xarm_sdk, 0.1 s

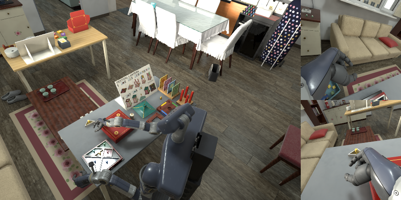R 681 -47 86, 44 61 -67, 81 -59 -1, 13, tips 15 27 124, 15 67 126, 6 44 74, -10 40 66, -22 39 59. L 550 302 111, 72 -33 -61, -41 -91 1, 13, tips 15 -27 124, 15 -67 126, 7 -44 74, -10 -40 66, -21 -39 59. Base. Camera -6 542 1315, 25 -64 -73, -91 -42 5
right.set_servo_cartesian([680.7, -46.9, 85.6, -179.4, -48.2, 53.5])
right.set_gripper_position(117)
right.move_thumb(15.1, 27.0, 124.5)
right.move_index(15.4, 66.7, 125.8)
right.move_middle(6.0, 43.6, 74.0)
right.move_ring(-10.0, 40.4, 65.6)
right.move_little(-21.8, 38.7, 59.2)
left.set_servo_cartesian([550.0, 302.2, 110.7, 179.5, -52.2, -24.0])
left.set_gripper_position(112)
left.move_thumb(14.9, -27.5, 124.3)
left.move_index(14.9, -66.7, 125.7)
left.move_middle(6.6, -43.5, 73.6)
left.move_ring(-9.7, -40.3, 65.7)
left.move_little(-21.3, -38.8, 59.3)
base.move(0.0, 0.0, 0.0)

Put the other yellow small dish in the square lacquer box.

right.set_servo_cartesian([727.1, -73.5, 85.7, -179.4, -48.2, 44.4])
right.set_gripper_position(116)
right.move_thumb(15.2, 27.0, 124.5)
right.move_index(14.8, 66.8, 125.7)
right.move_middle(5.9, 43.7, 74.3)
right.move_ring(-10.0, 41.0, 65.9)
right.move_little(-21.5, 38.7, 59.2)
left.set_servo_cartesian([549.9, 302.2, 110.7, 179.5, -52.2, -24.0])
left.set_gripper_position(108)
left.move_thumb(15.1, -27.6, 124.3)
left.move_index(14.7, -65.7, 125.6)
left.move_middle(6.5, -43.1, 73.1)
left.move_ring(-9.7, -40.4, 65.1)
left.move_little(-21.0, -38.9, 58.6)
base.move(-0.1, -0.1, 0.0)
